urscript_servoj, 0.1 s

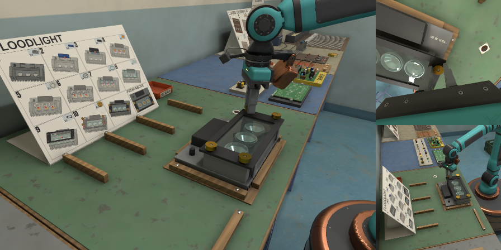R joints -38 -5 112 0 73 167, 480 324 92, 0 0 -100, 77 -63 0, 24. Camera 86 911 388, 66 -59 -47, -65 -76 4
servoj([-0.6576, -0.0914, 1.9622, 0.0018, 1.2689, 2.9141])
rq_move(199)

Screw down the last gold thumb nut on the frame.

servoj([-0.6580, -0.0905, 1.9618, 0.0017, 1.2698, 2.8361])
rq_move(164)
